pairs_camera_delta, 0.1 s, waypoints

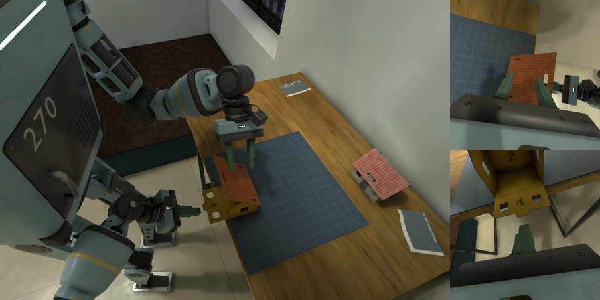R -90 189 712, 76 19 62, 28 76 -58, 0. L 41 38 598, 8 94 32, -96 16 -25, 44. Base. Camera 1416, 1 -61 -79

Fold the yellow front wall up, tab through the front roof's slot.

R: position x=+26 y=-1 z=+13 rotation rx=+0.0 ry=-0.1 rz=+0.1 | L: position x=+0 y=+0 z=+2 rotation rx=-0.1 ry=-0.1 rz=+0.1 | base forward=+0 left=+0 turn_left=+0.0
